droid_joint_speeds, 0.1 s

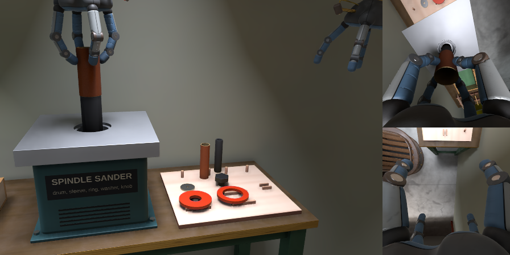R joints 36 79 -83 104 -98 93 -78, 674 -77 383, 2 11 -99, 81 -59 -5, 195, tips 0 -110 179, 109 0 179, 0 109 179, -109 0 179. L joints 85 82 -82 91 83 -98 35, 579 681 402, 0 -2 -100, -87 -50 1, 49, tips 0 35 178, 34 0 178, 0 -34 178, -34 0 178. Torso joints 486. Base. Camera -255 510 475, 95 -10 -29, -10 -99 2

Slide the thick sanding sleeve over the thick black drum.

[-0.01, 0.00, 0.00, -0.02, 0.00, 0.00, 0.00, 0.00, 0.000, 0.000, 0.000, 0.000, 0.000, 0.000, 0.000, 0.000, 0.000, 0.000, 0.000, 0.000, 0.00, -0.11, -0.07, -0.02, -0.11, 0.07, -0.02, 0.83, 0.000, 0.000, 0.000, 0.000, 0.000, 0.000, 0.000, 0.000, 0.000, 0.000, 0.000, 0.000, -0.001, 0.000, 0.000, 0.00]
